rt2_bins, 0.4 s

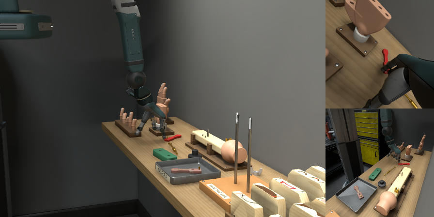R 515 160 29, -21 -7 -97, 93 29 -22, 71, tips 15 -12 123, 15 104 124, 7 44 74. Camera 500 -1537 458, 3 98 -19, 100 -4 0

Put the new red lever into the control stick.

0 152 113 128 128 129 117 67 128 128 128 128 128 128 128 128 128
